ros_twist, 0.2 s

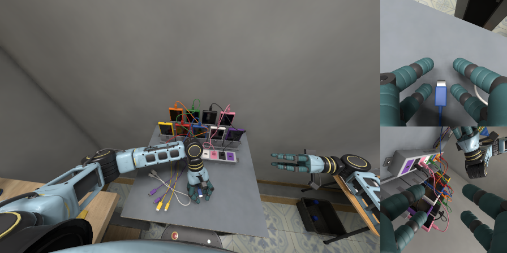R 410 -310 150, 9 97 -21, -58 22 78, 41, tips 19 -29 131, 19 29 131, -19 29 131, -19 -29 131. L 273 -19 33, -52 -23 -82, -41 91 1, 21, tips 19 18 131, 19 -19 131, -19 -22 133, -19 17 132. Base. Camera 131 8 621, 66 9 -75, 13 -99 0

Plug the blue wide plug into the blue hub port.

right_twist: {linear: {x: 0.000, y: 0.000, z: 0.000}, angular: {x: 0.00, y: 0.00, z: 0.00}}
right_gripper: {position: 0.041}
right_thumb: {thumb_x: 0.000, thumb_y: 0.000, thumb_z: 0.000}
right_index: {index_x: 0.000, index_y: 0.000, index_z: 0.000}
right_middle: {middle_x: 0.000, middle_y: 0.000, middle_z: 0.000}
right_ring: {ring_x: 0.000, ring_y: 0.000, ring_z: 0.000}
left_twist: {linear: {x: -0.003, y: 0.001, z: 0.019}, angular: {x: 0.00, y: 0.00, z: 0.00}}
left_gripper: {position: 0.021}
left_thumb: {thumb_x: 0.000, thumb_y: 0.000, thumb_z: 0.000}
left_index: {index_x: 0.000, index_y: 0.000, index_z: 0.000}
left_middle: {middle_x: 0.000, middle_y: 0.009, middle_z: -0.008}
left_ring: {ring_x: 0.000, ring_y: 0.004, ring_z: -0.003}
cmd_vel: {linear: {x: 0.000, y: 0.000}, angular: {z: 0.00}}
